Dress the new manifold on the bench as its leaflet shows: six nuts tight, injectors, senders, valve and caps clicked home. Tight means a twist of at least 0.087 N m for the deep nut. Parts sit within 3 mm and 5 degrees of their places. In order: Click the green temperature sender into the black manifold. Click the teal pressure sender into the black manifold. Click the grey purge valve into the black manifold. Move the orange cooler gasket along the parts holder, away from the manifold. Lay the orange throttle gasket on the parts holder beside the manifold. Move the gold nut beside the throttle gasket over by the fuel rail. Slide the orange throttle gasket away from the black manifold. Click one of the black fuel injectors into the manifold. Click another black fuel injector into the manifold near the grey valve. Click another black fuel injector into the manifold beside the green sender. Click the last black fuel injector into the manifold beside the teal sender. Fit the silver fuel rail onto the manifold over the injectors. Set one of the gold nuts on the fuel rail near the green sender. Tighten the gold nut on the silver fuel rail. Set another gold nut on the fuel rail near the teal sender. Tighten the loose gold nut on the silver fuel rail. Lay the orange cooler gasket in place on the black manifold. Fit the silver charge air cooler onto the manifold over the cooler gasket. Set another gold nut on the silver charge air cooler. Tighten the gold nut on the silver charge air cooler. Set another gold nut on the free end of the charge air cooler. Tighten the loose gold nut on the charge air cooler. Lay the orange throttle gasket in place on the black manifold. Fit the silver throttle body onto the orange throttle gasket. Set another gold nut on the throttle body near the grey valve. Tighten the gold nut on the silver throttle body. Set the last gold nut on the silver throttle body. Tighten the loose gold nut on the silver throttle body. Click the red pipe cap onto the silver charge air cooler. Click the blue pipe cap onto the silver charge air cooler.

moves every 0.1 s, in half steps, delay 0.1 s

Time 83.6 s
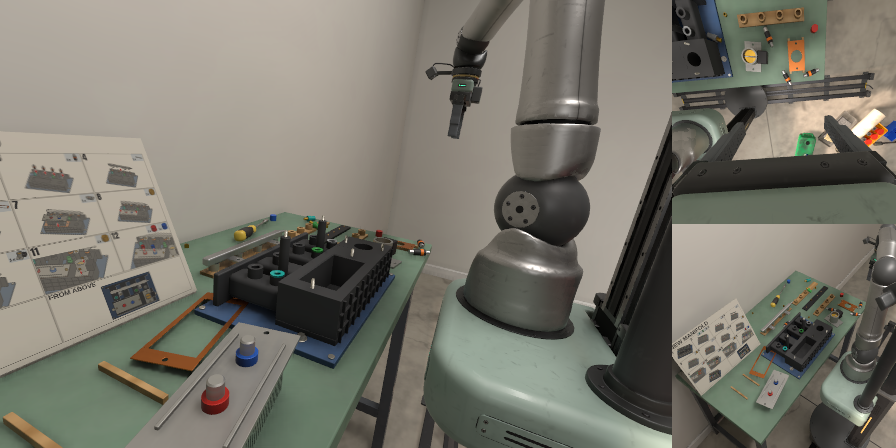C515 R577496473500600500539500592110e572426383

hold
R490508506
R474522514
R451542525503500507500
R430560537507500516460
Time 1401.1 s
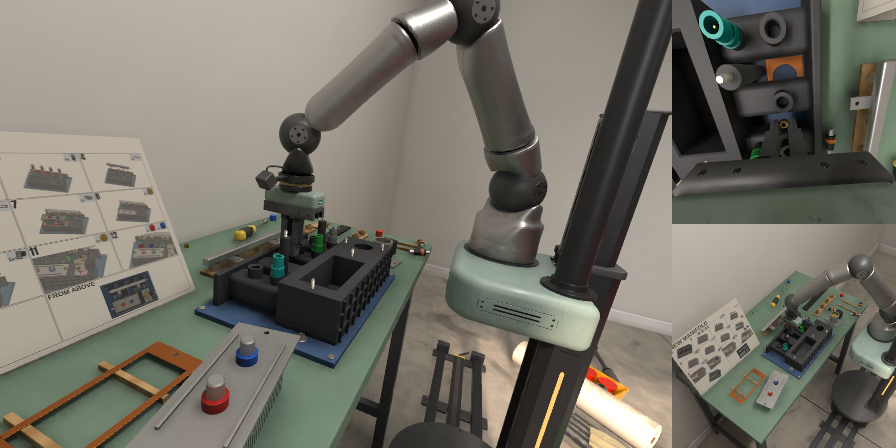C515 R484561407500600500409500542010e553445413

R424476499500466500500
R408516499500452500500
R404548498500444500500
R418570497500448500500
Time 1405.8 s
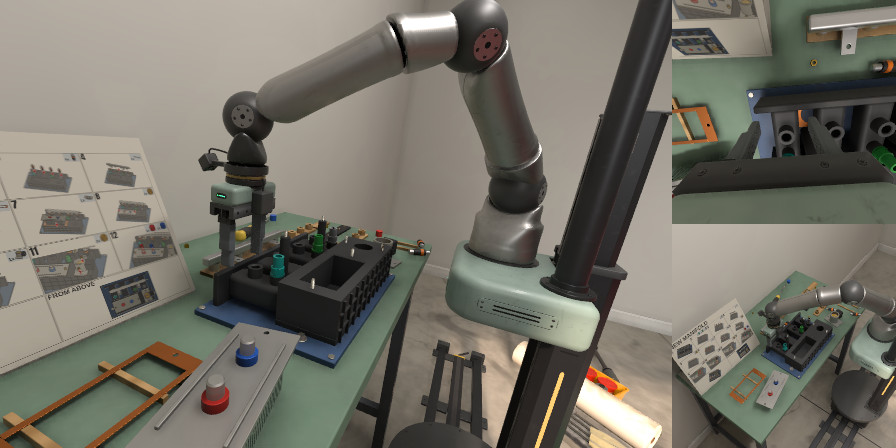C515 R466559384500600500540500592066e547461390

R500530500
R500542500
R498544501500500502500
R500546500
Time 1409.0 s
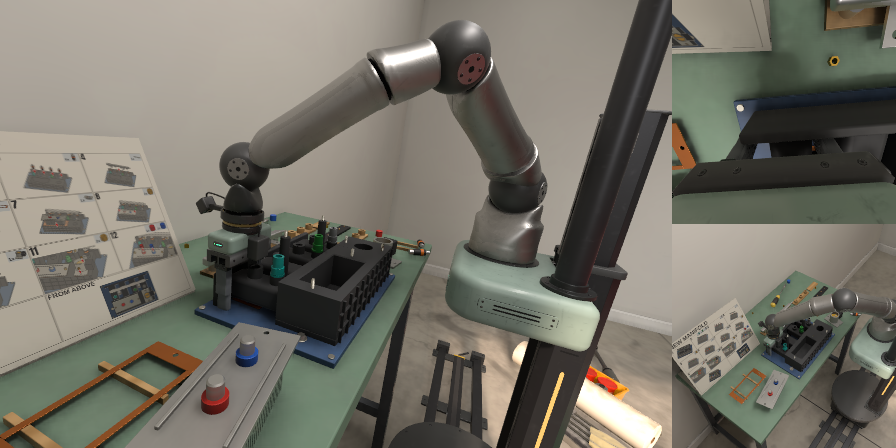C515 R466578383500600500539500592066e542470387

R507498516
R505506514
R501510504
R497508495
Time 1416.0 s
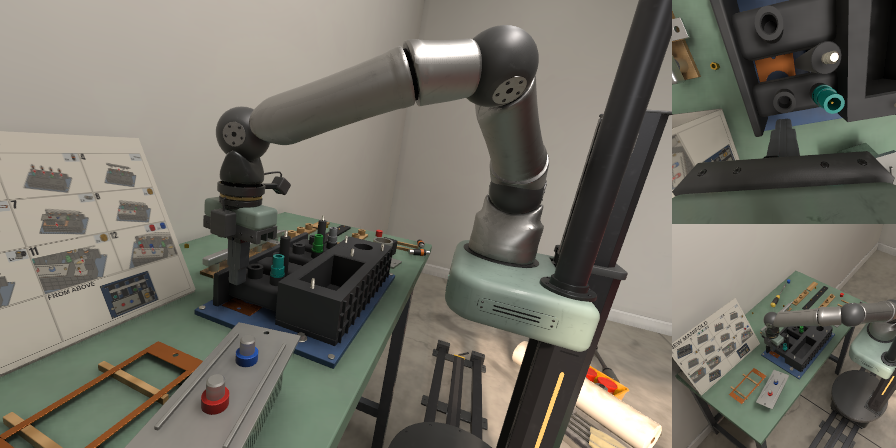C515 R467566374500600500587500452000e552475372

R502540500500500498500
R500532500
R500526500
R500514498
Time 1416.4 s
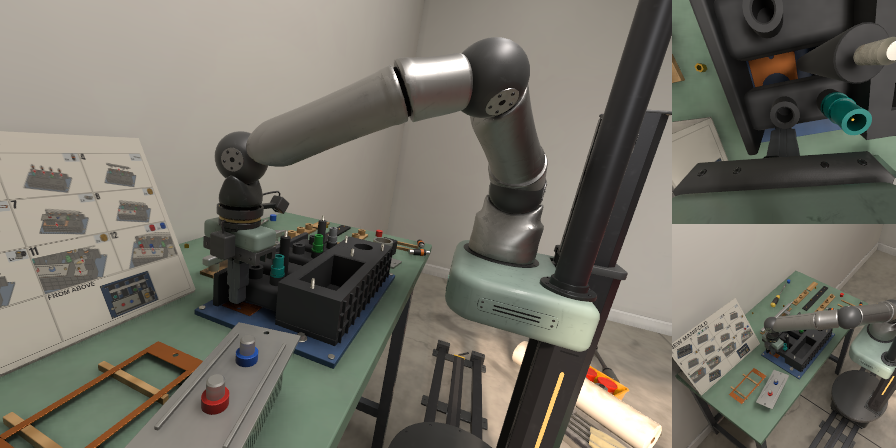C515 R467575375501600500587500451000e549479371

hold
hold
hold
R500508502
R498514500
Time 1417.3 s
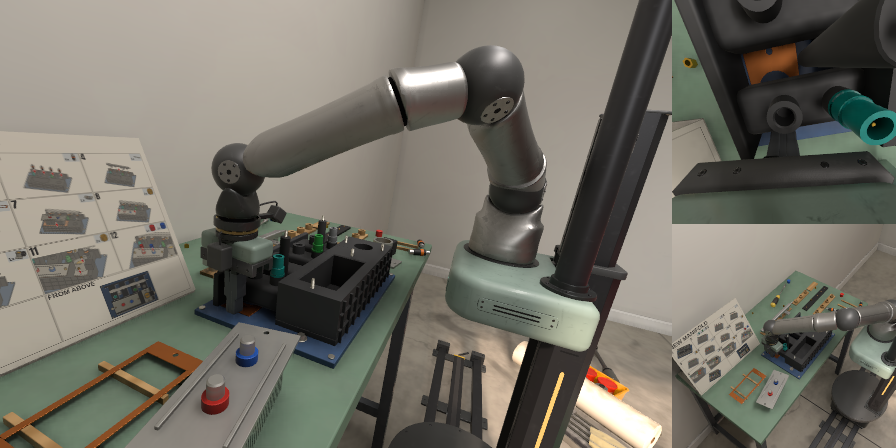C515 R466578373501600500587500452000e548482371

R492502482
R493500484
R496496489
R499492498
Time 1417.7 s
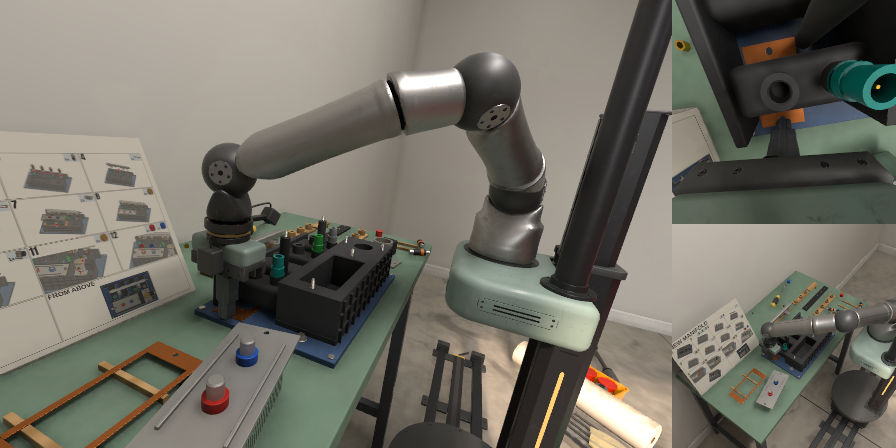C515 R465578369501600500587500451000e547484371

R504492511
R509498523e508488500
R512500527e509490498
R513500526
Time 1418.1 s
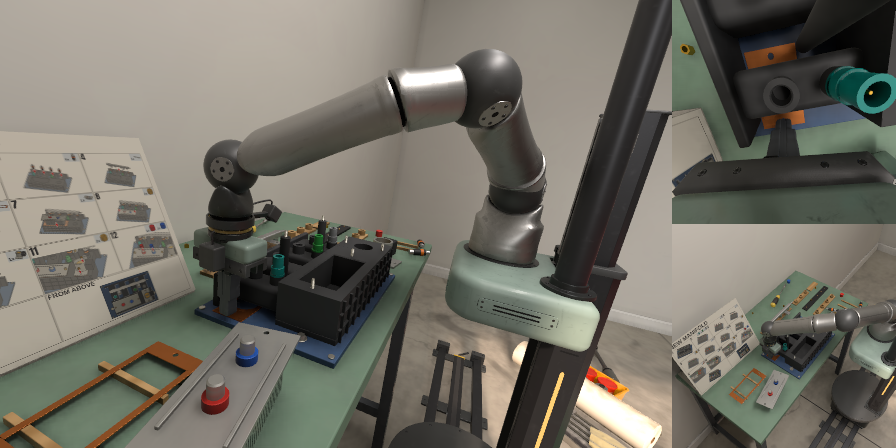C515 R465577371500600500587500452000e548482371

R507504516
R501510504
R497508493
R493502484
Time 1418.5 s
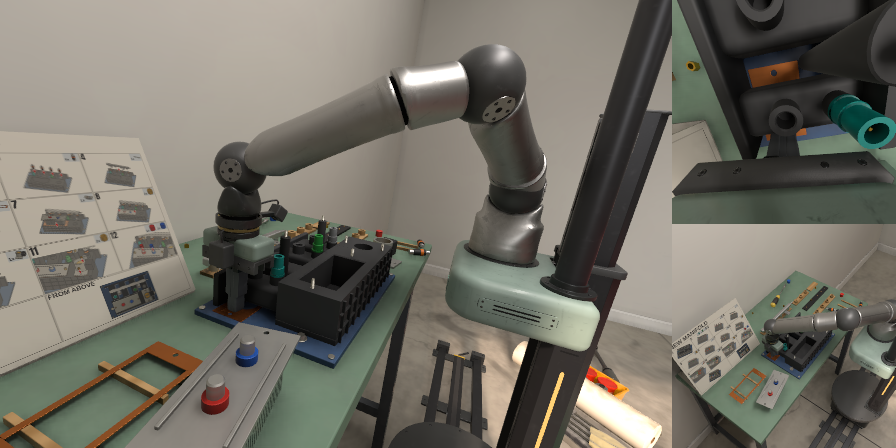C515 R467578374501600500587500452000e549481371

R492502480500500502500
R490502479
R492502480
R493500484
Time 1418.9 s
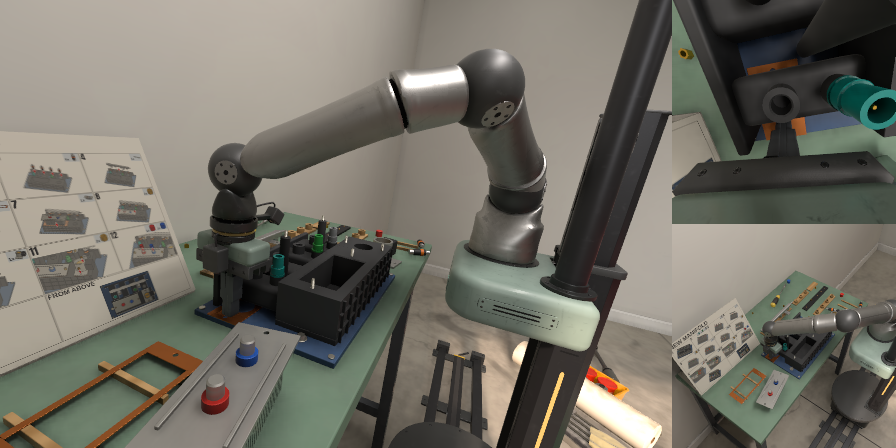C515 R465578371500600500587500451000e548483370

R496496491
R497492497
R500492500
hold
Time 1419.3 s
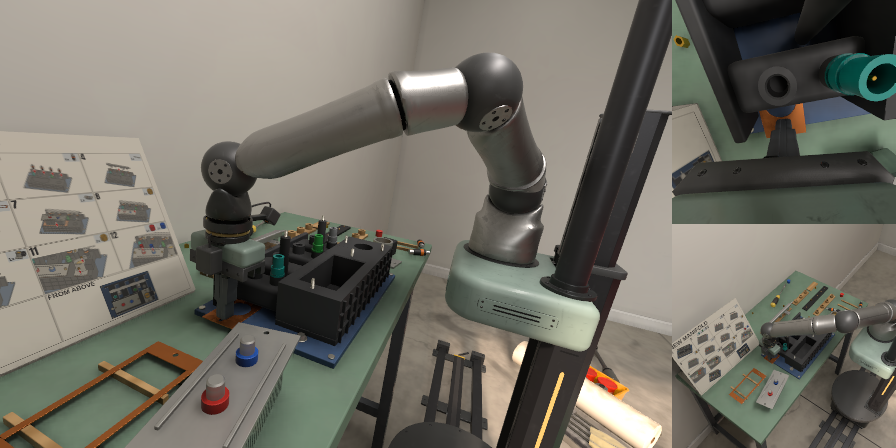C515 R464577368500600500587500451000e548484370

R500500500
hold
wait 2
R506500512
R509500523
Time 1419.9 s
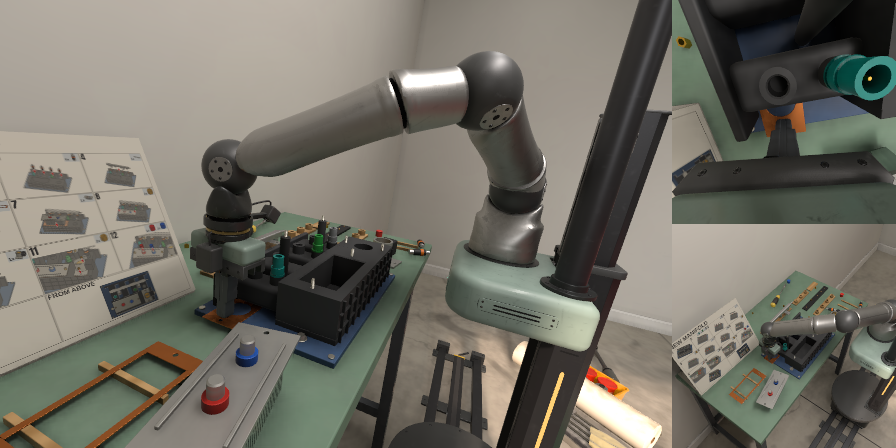C515 R464577368500600500587500451000e548483370

R512500527
R511502525
R507506516
R503510507
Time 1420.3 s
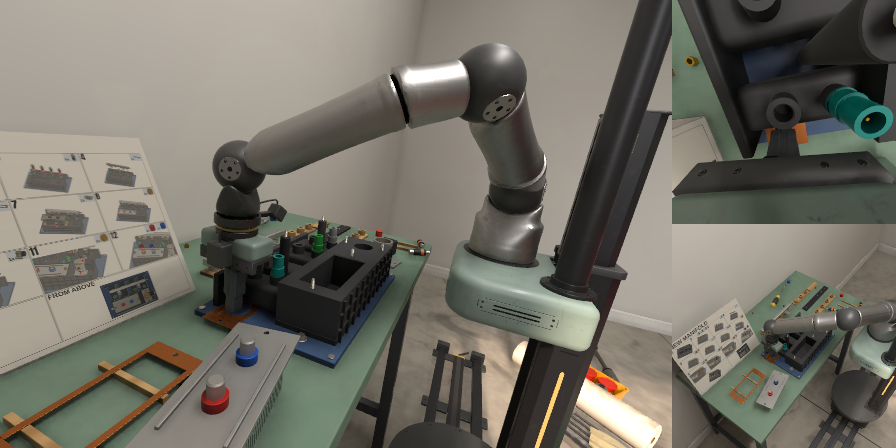C515 R467577374500600500587500451000e549480371

R497508493
R493502484
R490500479
R492498482
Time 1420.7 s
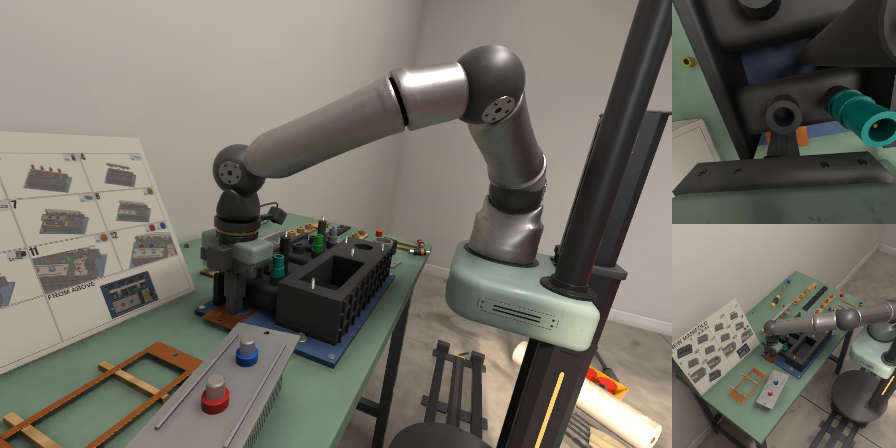C515 R466579373500600500587500451000e548482371

R496494489
R499488498
hold
R500496500
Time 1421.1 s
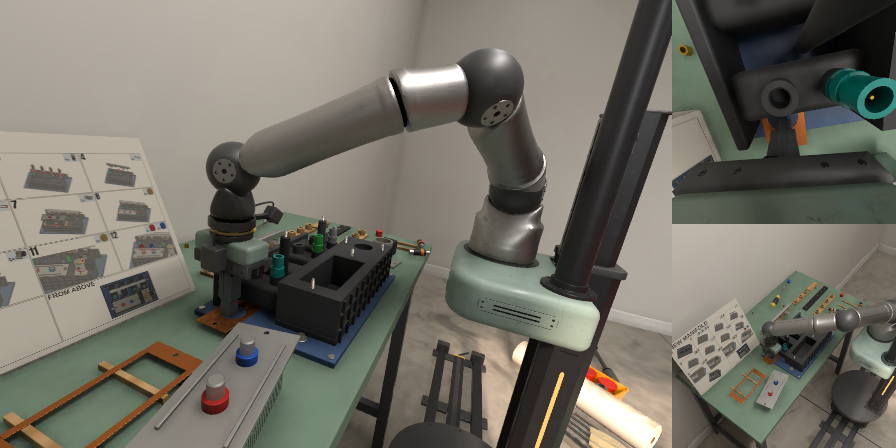C515 R465577370500600500587500452000e548482371

hold
hold
R500478502e504494499
R499450506e509480504
R498422518e511462515
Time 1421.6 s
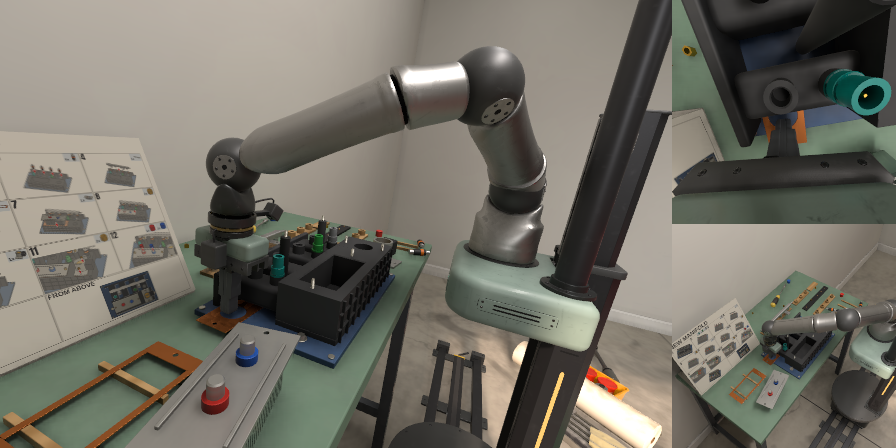C515 R465575370500600500587500451000e549481371

R497404532500500498529e509454523
R496400552504498493500e497460530
R496408569508494485500
R495424585510494482500
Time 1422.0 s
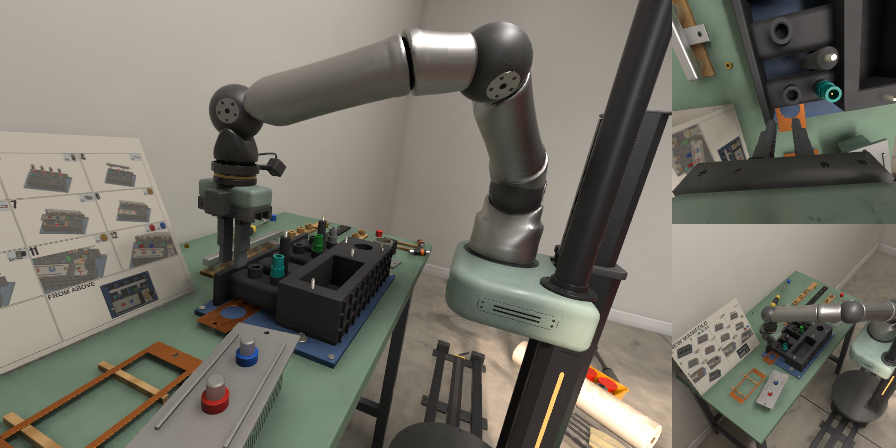C515 R465556377502600501588499452029e551472375

R496438598510494482500
R497460608510492482500
R497480616511492480500
R500506615511494480500e454522537
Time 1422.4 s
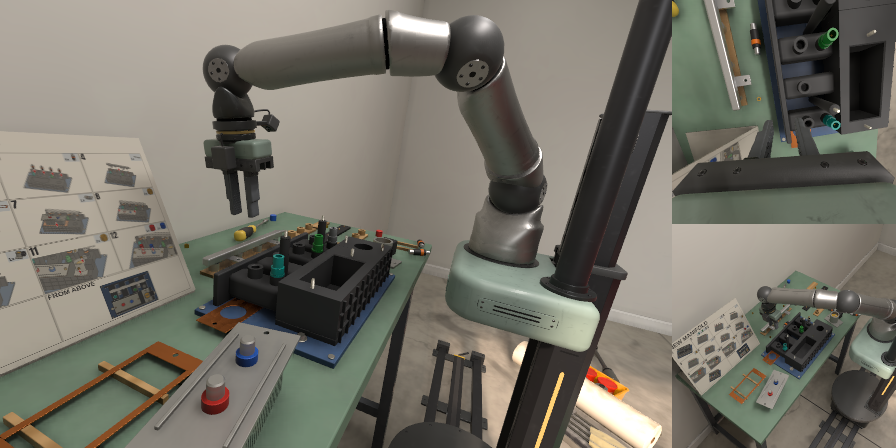C515 R464542398515599509589491456029e544469385

R503530612510494482500e456530529
R508554598508492481500
R512572587508494481500
R517588566507496487500
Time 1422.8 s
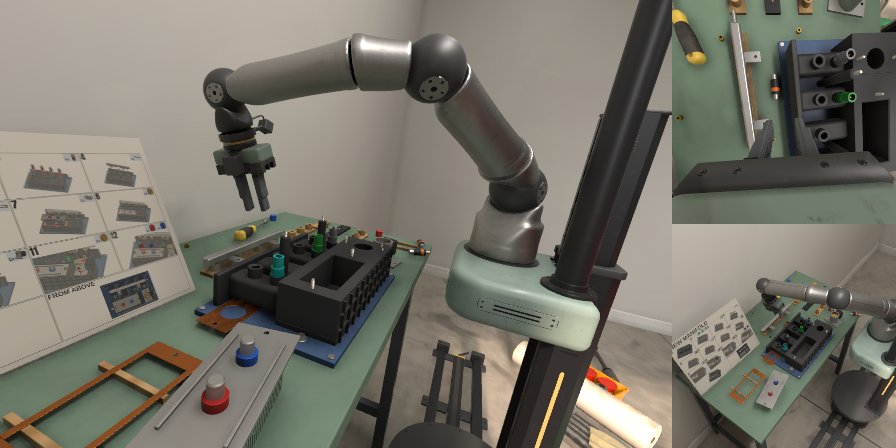C515 R464547422528594517590480460029e534475392

R520592546504498493500
R516574526
R511552513
R507526504
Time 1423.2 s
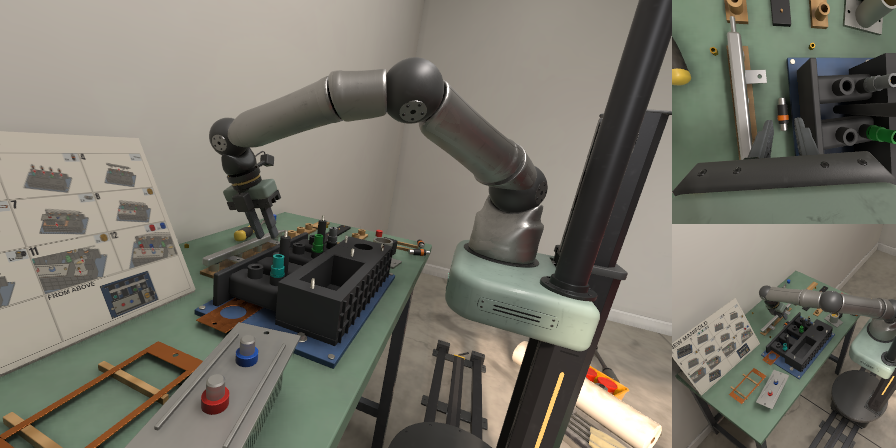C515 R468566434535592520589475461029e529483394

hold
hold
hold
R502512499502500500496
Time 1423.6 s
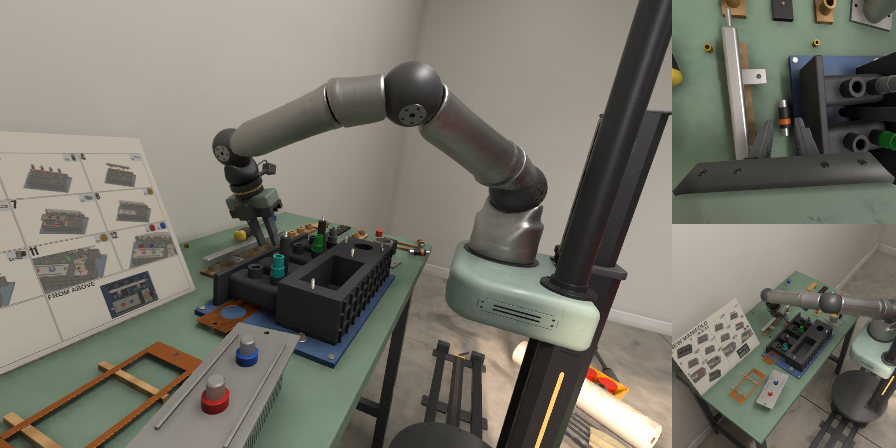C515 R469569434534592520589475461029e529484394

R506526499e501518486
R510532500502500499500e499520485
R510530500
R508528502
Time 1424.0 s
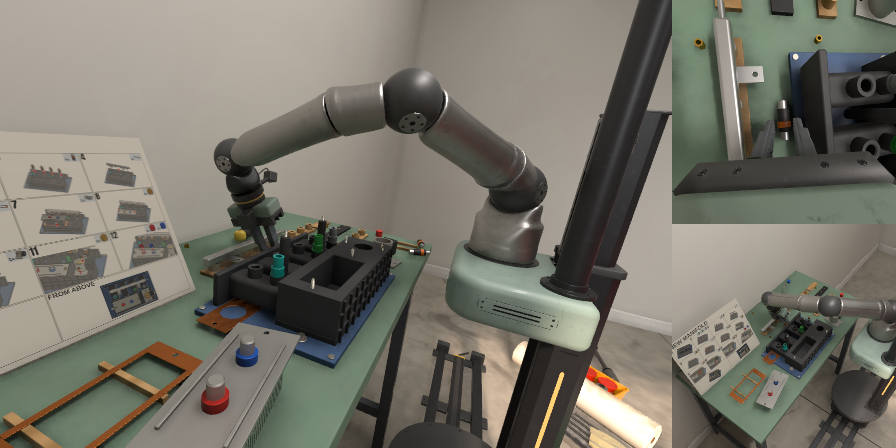C515 R471574434535591522589476461025e529487392

R506524501
hold
R502504500
R500500500500500500475
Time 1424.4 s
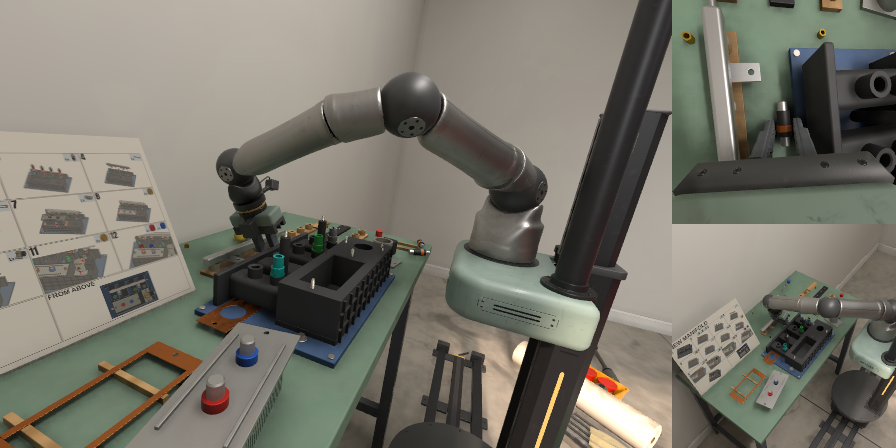C515 R472578434535591522589476461025e528488391

R500500500
hold
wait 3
R500474500
R500444498
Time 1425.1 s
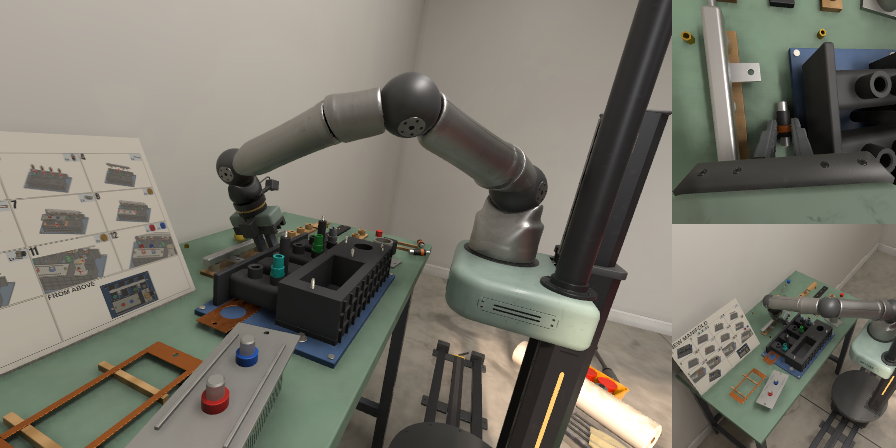C515 R472578434535591522589476460019e528488391

R503412495
R503392488494498501500
R505386479469494501500e524422538
R507388469443492499500e519416570
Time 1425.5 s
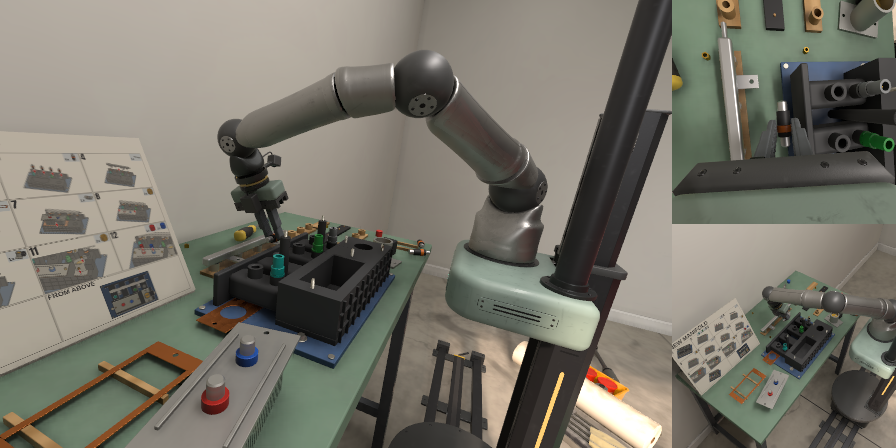C515 R472561433534592520589475462019e533478392

R509384461423490503500e518414588
R509380451414488509500
R515384438414490515500
R516398430418492518500
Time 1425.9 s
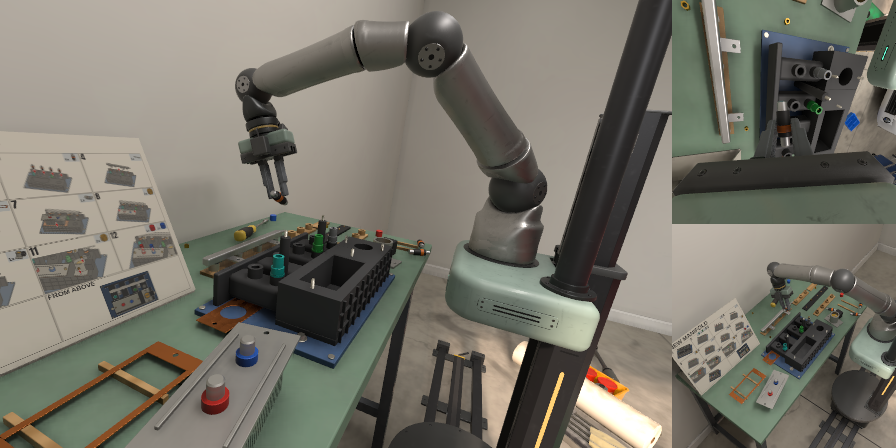C515 R474535424531591474592464485019e538459409

R520440425428494520500
R520490425435496522500e517478523
R516544432434498526500e490504518
R510580447432502529500e461530526
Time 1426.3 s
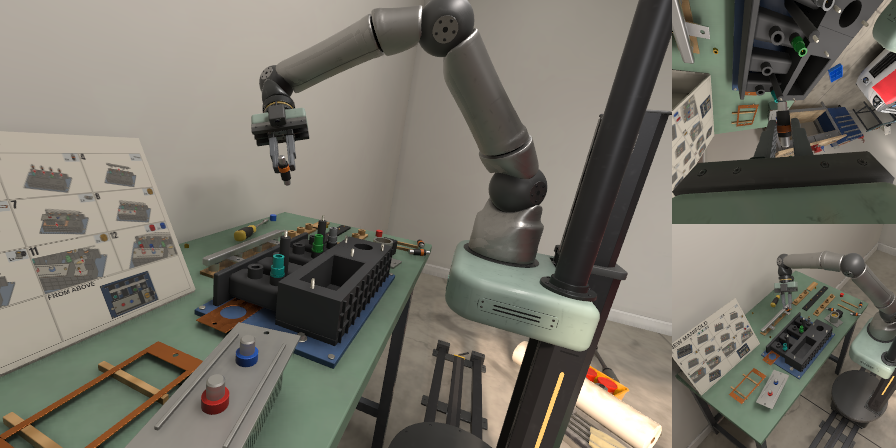C515 R478522409521569431597477507019e544449419

R503602468445504524500e443550524
R503604480467504517500e441560513
R502586490486502509500
R503560497
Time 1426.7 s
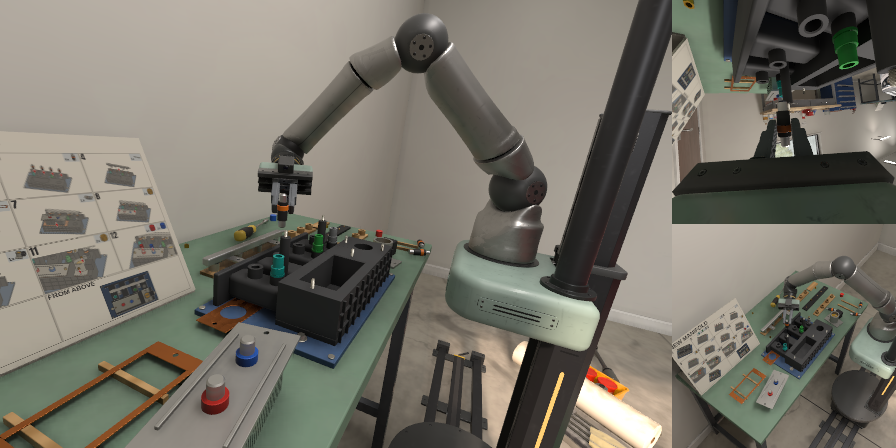C515 R480542400510540409599499511019e534459423

R500532500
hold
hold
hold
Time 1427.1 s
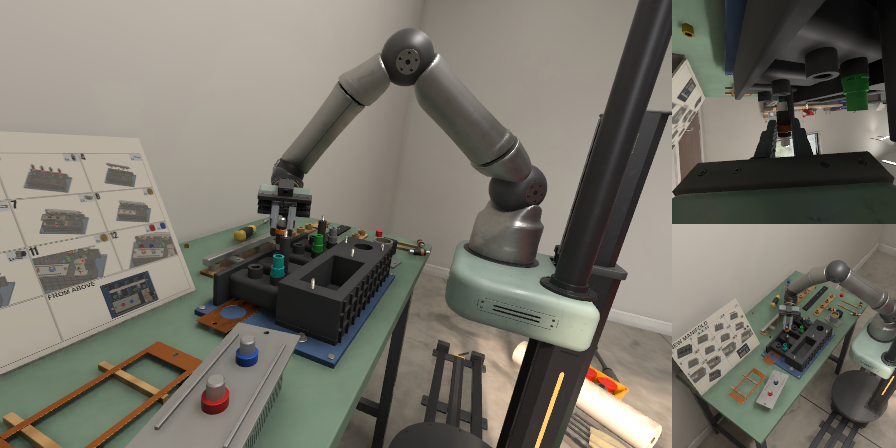C515 R480550400510538408599500510019e530463424

R500506500
R501514502499500498500
R501520502
R500520500
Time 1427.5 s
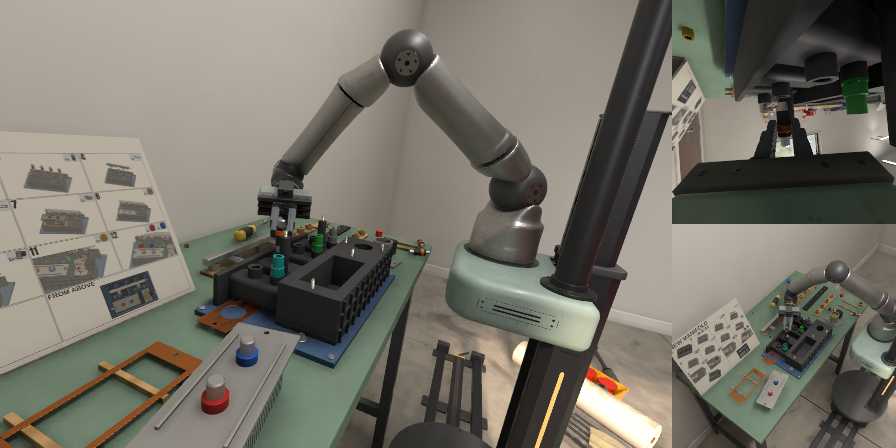C515 R480552400510538408599499510019e530464424

R500520498
R500520498
R501518496
R501518496
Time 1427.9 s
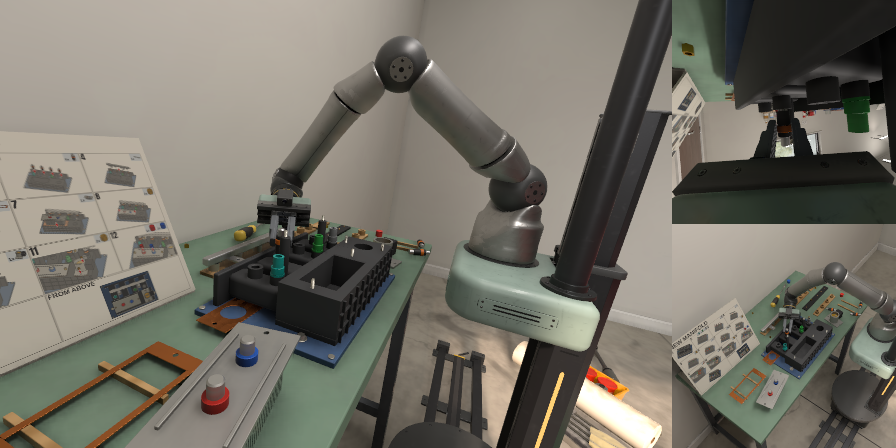C515 R480556400510537408599499510019e528467424

R501520496
R501516496
R500508498
R502500500e507494489
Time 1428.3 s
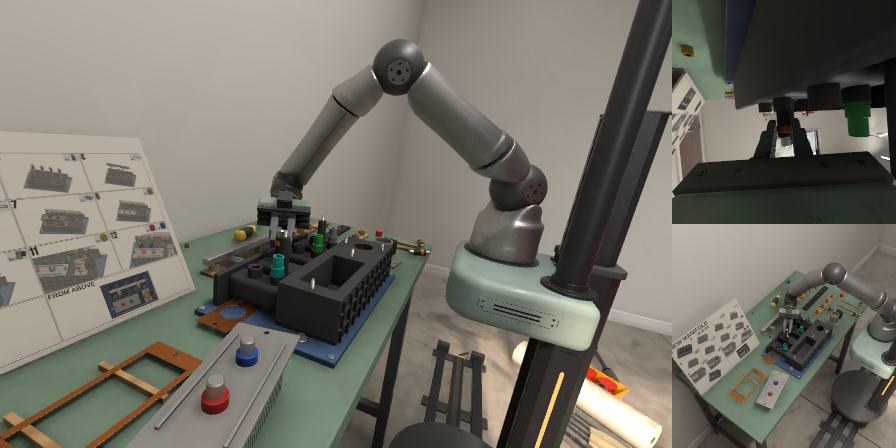C515 R480556400510535407599500511019e527468425

R502498500
hold
hold
R500498500500500500510
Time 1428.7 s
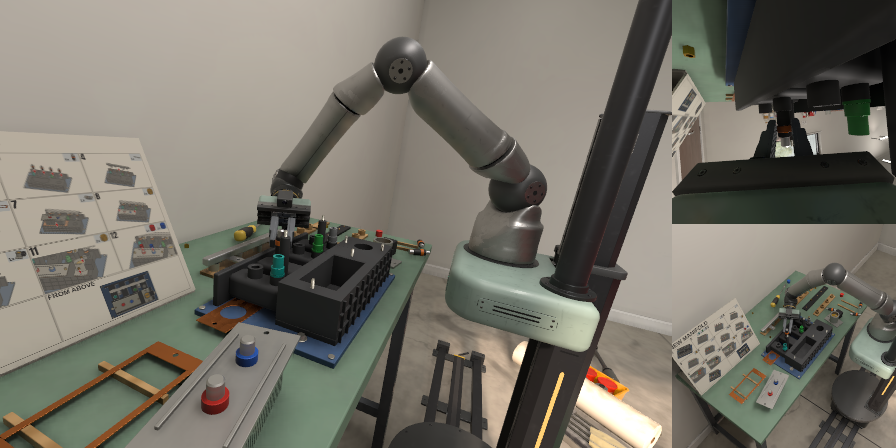C515 R480556400510538408599499510019e528467424

R500498500500500500508
hold
hold
hold
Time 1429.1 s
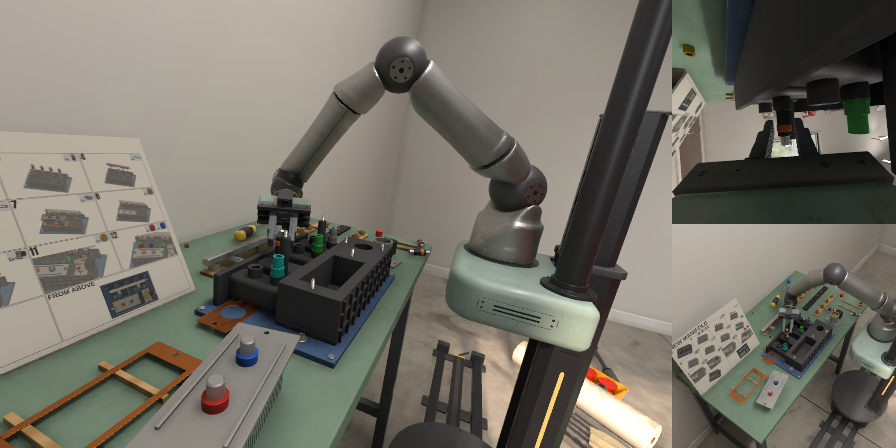C515 R480556400510538408599499510027e528467424

hold
R500478508
R499454514
R499426512
R499408504e541448499
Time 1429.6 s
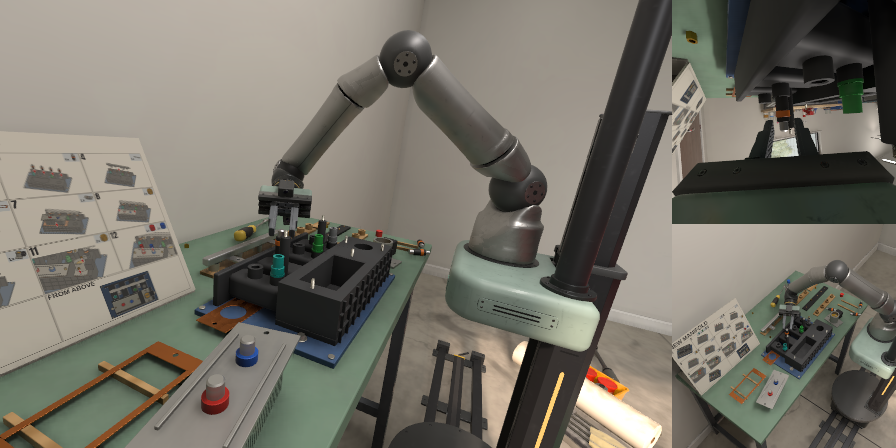C515 R480549402510538408599499510027e530464425

R502416500
R500442498
R498470500
hold
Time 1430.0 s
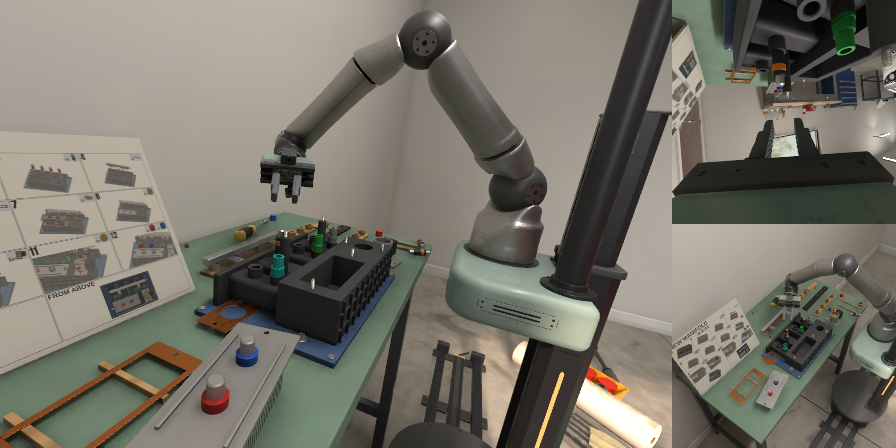C515 R480533402510538408599499510027e537455425

hold
R500500500
B500502500
B500510500
B500524500
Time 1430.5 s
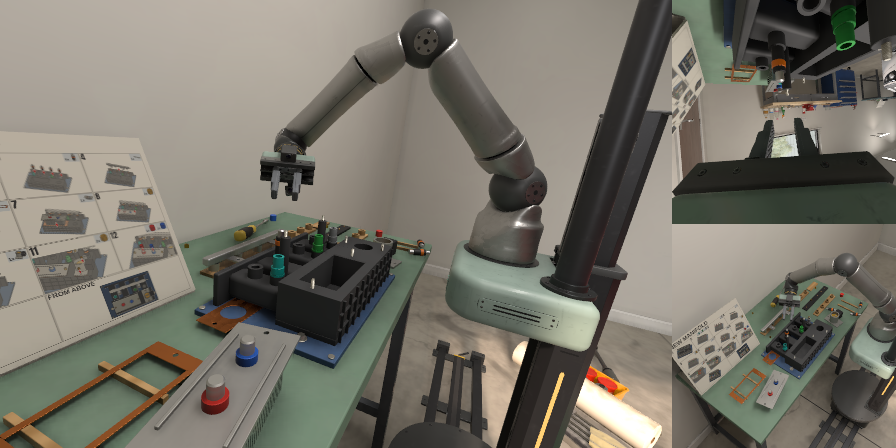C515 R480533402510538408599499510027e538454425

B500539500
B500546500
B500544499
B500533499
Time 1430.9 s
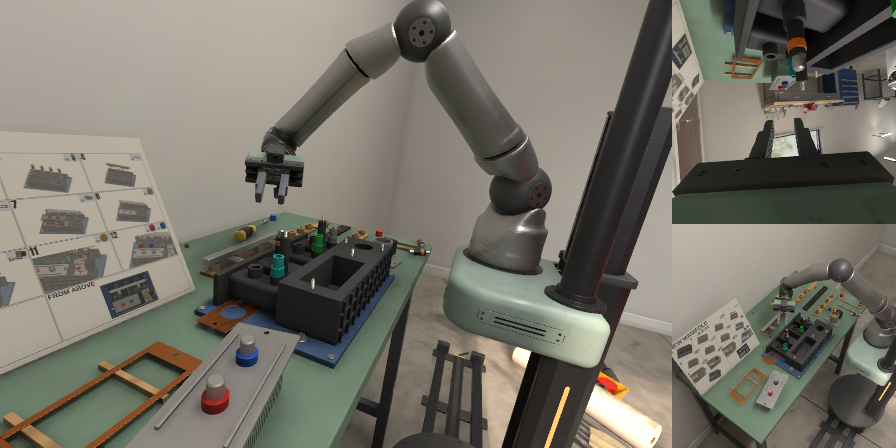C515 R474533388510538408599499510027e532454411

B500517500
hold
hold
hold
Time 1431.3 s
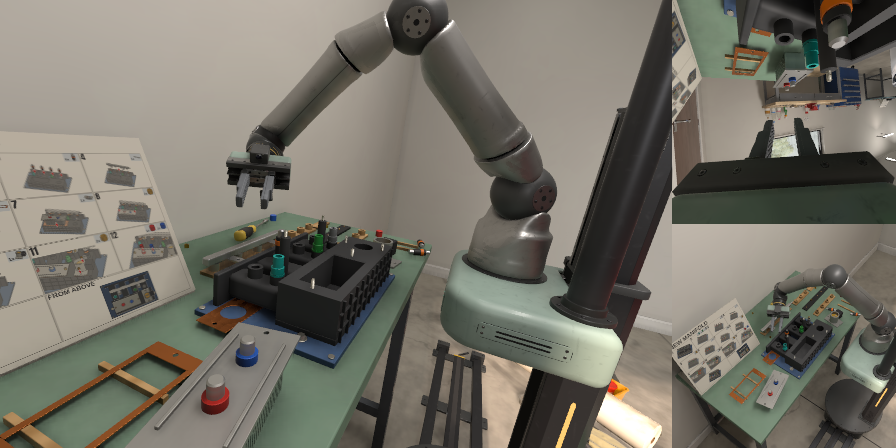C515 R470533379510538408599499510027e528454403

hold
hold
R501502523501500502500
R503508550504500507500
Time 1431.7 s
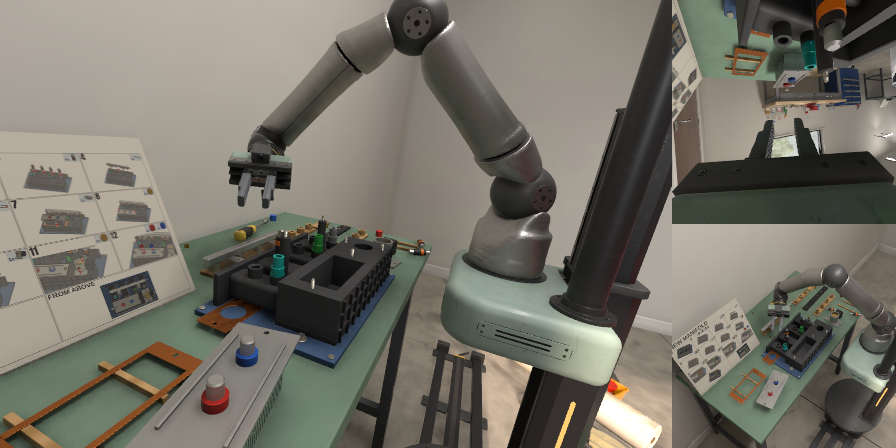C515 R470533380510538408599499510027e528454403

R515514584511496521500
R529520605520492538500e514482526
R539522616526490547500e525474524
R544526617531486550500e531468526
